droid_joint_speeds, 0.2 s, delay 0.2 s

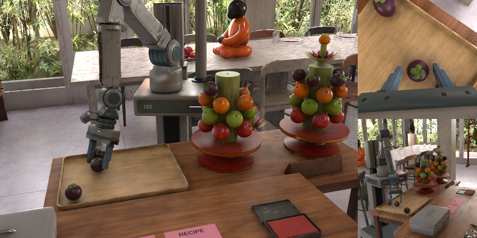R joints 26 43 6 124 35 -13 -28, 513 -187 39, 35 -20 -92, -50 -86 0, 64. Torso joints 513. Base. Camera 1507 182 590, -93 -8 -37, -8 100 -2

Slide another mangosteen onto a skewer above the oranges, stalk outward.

[0.00, 0.00, 0.00, 0.00, 0.00, 0.00, 0.00, 0.42, 0.000, 0.000, 0.000, 0.00]
